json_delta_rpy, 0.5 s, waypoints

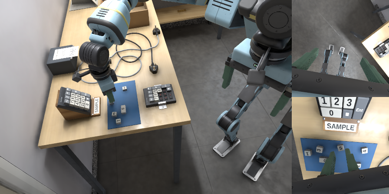R 581 -418 48, 0 0 -100, -30 -95 0, 26. L 432 13 271, 0 0 -100, 0 -100 0, 110. Base. Camera 787 105 663, -37 -52 -77, -73 68 -10

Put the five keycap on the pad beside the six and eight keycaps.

{"right": {"position": {"x": 3.3, "y": -2.5, "z": -9.2}, "rotation": {"roll": -0.2, "pitch": -0.3, "yaw": 0.3}}, "left": {"position": {"x": -0.2, "y": 0.1, "z": 0.0}}, "base": {"forward": -0.1, "left": -0.1, "turn_left": 0.0}}
